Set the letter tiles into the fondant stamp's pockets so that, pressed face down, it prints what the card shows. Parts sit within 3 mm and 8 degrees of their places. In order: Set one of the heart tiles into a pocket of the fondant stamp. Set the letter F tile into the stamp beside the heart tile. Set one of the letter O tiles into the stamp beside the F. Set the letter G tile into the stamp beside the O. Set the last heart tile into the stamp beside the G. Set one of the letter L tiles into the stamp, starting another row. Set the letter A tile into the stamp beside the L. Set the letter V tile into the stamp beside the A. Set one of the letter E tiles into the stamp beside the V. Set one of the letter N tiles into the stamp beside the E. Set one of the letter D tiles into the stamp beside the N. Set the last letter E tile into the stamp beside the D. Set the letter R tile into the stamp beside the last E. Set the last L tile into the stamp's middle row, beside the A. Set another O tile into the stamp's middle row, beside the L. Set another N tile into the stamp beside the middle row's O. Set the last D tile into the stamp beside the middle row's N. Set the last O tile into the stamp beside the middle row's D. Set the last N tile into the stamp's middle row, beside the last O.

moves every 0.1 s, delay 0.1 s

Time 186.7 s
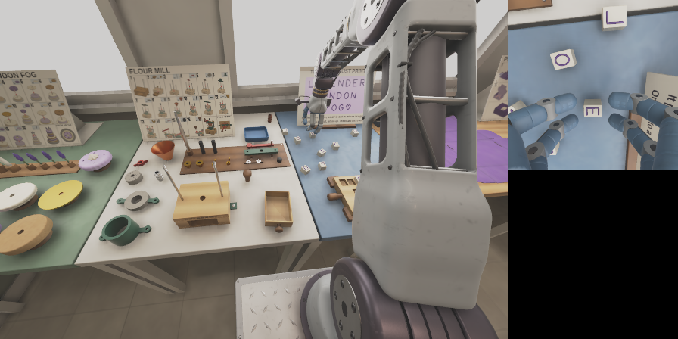C547 R567608421500600500498500600033t518475630i518524631m482527646r482472647e556502338

R502513499500501500500
R501514499
R500511500
R500508500
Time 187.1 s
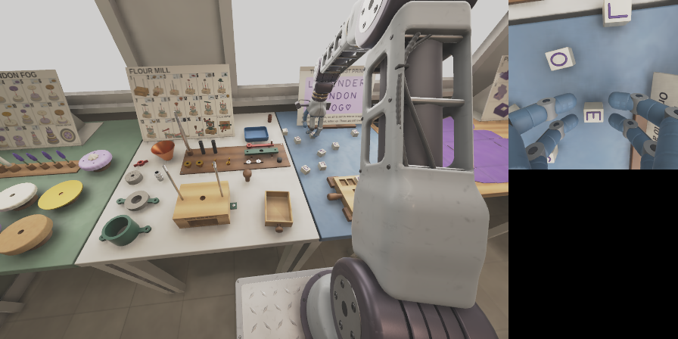C547 R567613421500600500499500600033t518475630i518524631m482527646r482472647e557503339

R500505500
hold
hold
hold
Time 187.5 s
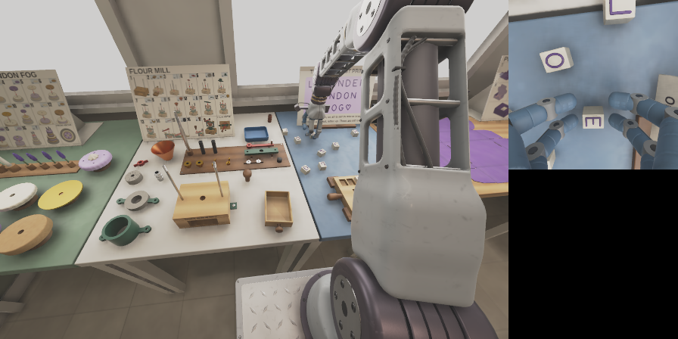C547 R567615421500600500499500600033t518475630i518524631m482527646r482472647e557504340

Rm500497501r500503501
hold
Rr500503501
Rm500496500r500505500
Rm500496500r500505500
Rm500496500r500505499
